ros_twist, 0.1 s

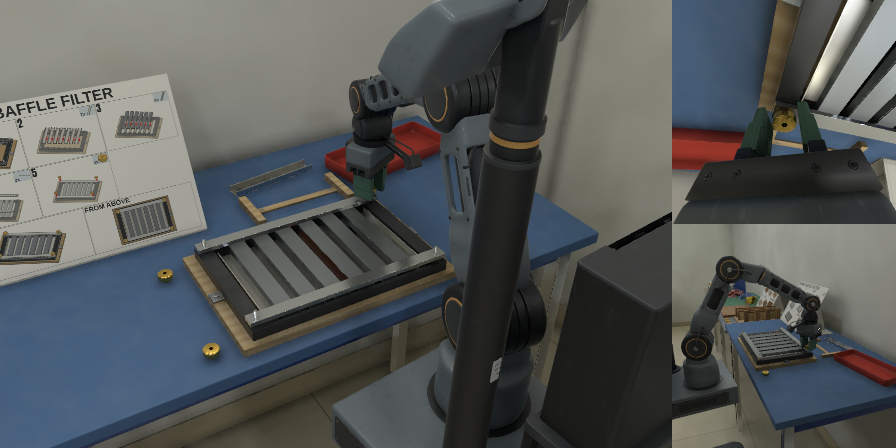R 494 -118 50, -1 0 -100, -36 93 1, 33. Base. Camera -434 637 766, 67 -49 -56, -58 -81 1

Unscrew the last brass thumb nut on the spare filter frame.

twist: {linear: {x: 0.000, y: 0.000, z: 0.000}, angular: {x: 0.02, y: -0.01, z: -0.06}}
gripper: {position: 0.000}
cmd_vel: {linear: {x: 0.000, y: 0.000}, angular: {z: 0.00}}
